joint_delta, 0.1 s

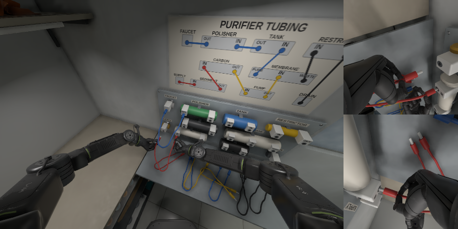R joints 43 32 -86 79 117 2 130, 554 -14 120, 69 70 18, -2 27 -96, 0, tips 15 30 91, 16 44 92, 6 38 53, -9 36 47, -18 35 42. L joints 49 38 -79 72 113 -40 101, 538 81 118, 14 -98 -11, -4 -12 99, 0, tips 15 -32 90, 16 -46 92, 6 -38 53, -8 -36 47, -18 -35 43. Torso joints 851. Base. Head 0 44. Camera 135 1 745, 72 0 -69, 0 -100 0

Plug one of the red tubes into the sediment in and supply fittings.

R498499505497498496500500t504528478i507475476m500500500r500500500l501499501 L500499500498500499500501t505473476i507528473m500500500r500500500l500500500 B500500500 E500500
